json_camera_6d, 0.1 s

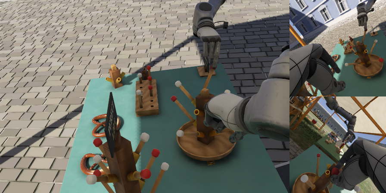R 245 -112 1058, 0 100 5, -2 5 -100, 5, tips 16 36 134, 17 67 135, 7 48 68, -11 46 60. L 185 78 665, 13 63 77, 53 61 -59, 12, tips 15 -31 134, 16 -71 136, 7 -47 80, -11 -44 71. Base. Camera 772, -13 -83 -54
{"right": {"position": [0.245, -0.112, 1.058], "rotation": [1.000, -0.001, -0.019, -0.019, 0.049, -0.999], "gripper": 0.005, "thumb": [0.016, 0.036, 0.134], "index": [0.017, 0.067, 0.135], "middle": [0.007, 0.048, 0.068], "ring": [-0.011, 0.046, 0.060]}, "left": {"position": [0.185, 0.078, 0.665], "rotation": [0.840, -0.478, 0.255, 0.527, 0.612, -0.589], "gripper": 0.012, "thumb": [0.015, -0.031, 0.134], "index": [0.016, -0.071, 0.136], "middle": [0.007, -0.047, 0.080], "ring": [-0.011, -0.044, 0.071]}, "base": [0.000, 0.000, 0.000]}

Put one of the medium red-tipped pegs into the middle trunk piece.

{"right": {"position": [0.279, -0.110, 1.033], "rotation": [0.995, 0.058, 0.087, 0.087, -0.009, -0.996], "gripper": 0.000, "thumb": [0.016, 0.049, 0.130], "index": [0.019, 0.056, 0.131], "middle": [0.007, 0.048, 0.068], "ring": [-0.011, 0.046, 0.060]}, "left": {"position": [0.185, 0.077, 0.665], "rotation": [0.841, -0.477, 0.256, 0.527, 0.612, -0.589], "gripper": 0.012, "thumb": [0.015, -0.031, 0.134], "index": [0.016, -0.070, 0.136], "middle": [0.007, -0.047, 0.080], "ring": [-0.011, -0.044, 0.071]}, "base": [0.000, 0.000, 0.000]}
